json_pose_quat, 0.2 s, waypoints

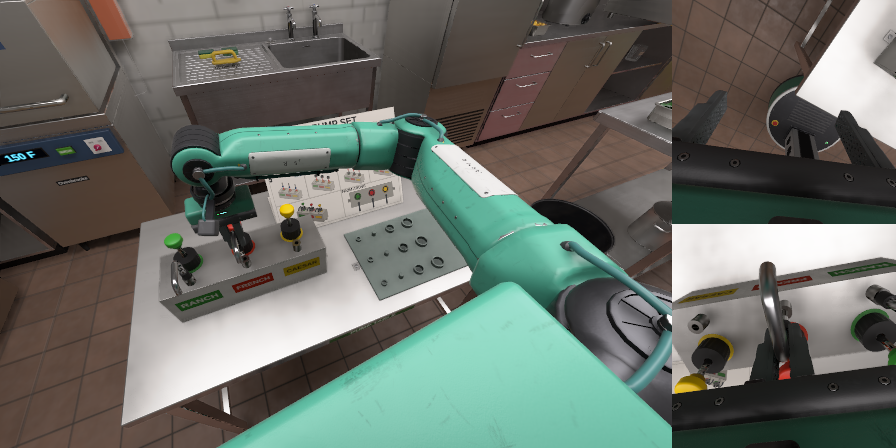R 527 -7 205, 0 0 -100, 8 100 0, 10. L 449 393 275, 0 0 -100, 26 -97 0, 110. Base. Head -27 48. Camera 125 -34 649, 59 -30 -75, -46 -89 0
{"right": {"position": [0.527, -0.007, 0.205], "rotation": [0.000, 0.039, 0.999, 0.001], "gripper": 0.010}, "left": {"position": [0.449, 0.393, 0.275], "rotation": [0.000, 0.991, 0.130, -0.002], "gripper": 0.110}, "base": [0.000, 0.000, 0.000], "head": [-0.474, 0.843]}

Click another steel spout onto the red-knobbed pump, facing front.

{"right": {"position": [0.528, -0.007, 0.193], "rotation": [0.005, 0.039, 0.999, 0.001], "gripper": 0.000}, "left": {"rotation": [0.000, 0.992, 0.126, -0.002]}, "base": [0.000, 0.001, 0.000], "head": [-0.472, 0.843]}
